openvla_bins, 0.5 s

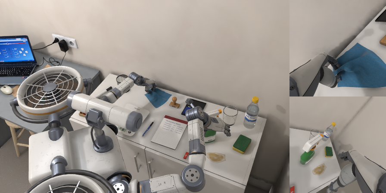R 318 174 1308, 10 71 70, 95 -27 14, 96, tips 15 -12 123, 21 106 124, 4 106 125, -13 107 122, -28 104 102. L 39 -30 1866, 10 69 71, -65 59 -48, 14, tips 17 -39 119, 22 -68 124, 6 -69 122, -10 -40 62, -21 -39 56. Camera 1303, -10 -71 -70

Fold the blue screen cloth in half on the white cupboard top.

128 128 128 128 128 128 255 128 128 128 128 128 128 128 128 128 128 128 128 128 128 128 129 125 131 128 132 133 118 127 145 132 129 119 130 128 122 131 128 127 131 128 128 131
